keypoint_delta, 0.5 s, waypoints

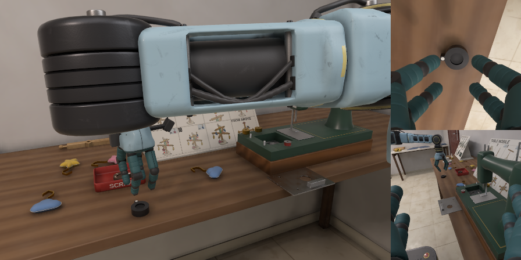R 630 105 782, -99 7 -14, -14 9 99, 112, tips 19 -66 131, 19 66 131, -19 66 131, -19 -66 131. L -130 294 544, 0 100 0, 54 0 -84, 33, tips 19 24 131, 19 -25 131, -19 -24 131, -19 24 131. Camera 370, -1 31 95, 100 2 0

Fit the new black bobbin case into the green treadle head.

R500500500500500500500500500 L498548498497501502504501495t500501500i500501500m500500500r500500500
